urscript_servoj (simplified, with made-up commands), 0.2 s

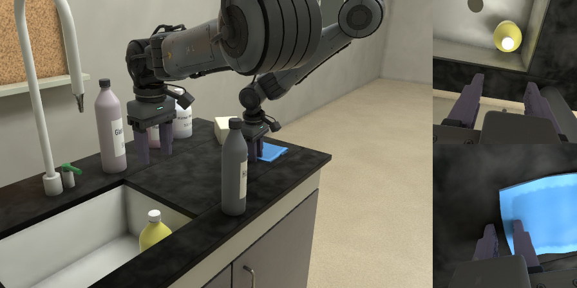R joints -5 7 -13 60 3 -56 11, 317 -272 15, 0 -13 -99, 2 -99 13, 23. L joints -19 5 -19 102 14 -82 6, 296 162 179, 0 0 -100, 0 -100 0, 55. Torso joints 786. Base. Camera -273 632 503, 59 -71 -39, -77 -64 0
right: servoj([-0.0791, 0.1258, -0.2285, 1.0488, 0.0451, -0.9718, 0.1849])
right: rq_move(192)
left: servoj([-0.3293, 0.0818, -0.3307, 1.7764, 0.2408, -1.4339, 0.1006])
left: rq_move(106)
set_torso([0.786])
set_base([0.000, 0.000, 0.0000])

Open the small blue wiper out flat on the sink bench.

right: servoj([-0.0785, 0.1291, -0.2291, 1.0452, 0.0471, -0.9657, 0.1846])
right: rq_move(235)
left: servoj([-0.3290, 0.0819, -0.3316, 1.7771, 0.2411, -1.4347, 0.1010])
